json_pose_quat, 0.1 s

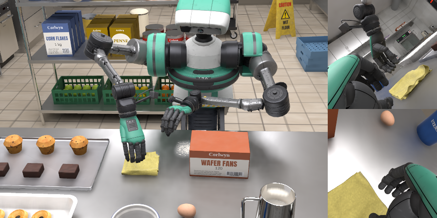R 587 -227 83, -20 -9 -98, 89 40 -22, 45, tips 15 17 124, 21 77 125, 4 77 125, -13 77 122, -27 79 109. L 413 -140 62, 72 -31 -62, -53 34 -78, 20, tips 15 -29 124, 21 -64 125, 4 -65 126, -13 -64 122, -27 -67 109. Camera 1702 -12 872, -87 -9 -48, -8 100 -4
{"right": {"position": [0.587, -0.227, 0.083], "rotation": [0.061, -0.540, -0.835, 0.090], "gripper": 0.045, "thumb": [0.015, 0.017, 0.124], "index": [0.021, 0.077, 0.125], "middle": [0.004, 0.077, 0.125], "ring": [-0.013, 0.077, 0.122], "little": [-0.027, 0.079, 0.109]}, "left": {"position": [0.413, -0.140, 0.062], "rotation": [0.258, -0.455, 0.777, -0.351], "gripper": 0.020, "thumb": [0.015, -0.029, 0.124], "index": [0.021, -0.064, 0.125], "middle": [0.004, -0.065, 0.126], "ring": [-0.013, -0.064, 0.122], "little": [-0.027, -0.067, 0.109]}}

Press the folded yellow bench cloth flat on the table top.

{"right": {"position": [0.576, -0.237, 0.086], "rotation": [0.047, -0.474, -0.876, 0.078]}, "left": {"little": [-0.028, -0.067, 0.109]}}
